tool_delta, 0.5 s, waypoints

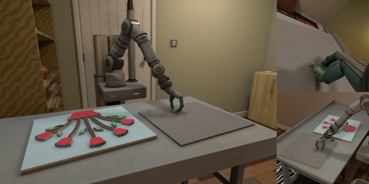R 189 304 844, 0 100 0, 75 0 -66, 19, tips 13 24 105, 18 56 105, 3 56 105. Base. Camera 329, 0 24 97, 100 2 0

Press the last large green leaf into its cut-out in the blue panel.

R498499485500500500495t500503499i500498499m500498500 B500500500
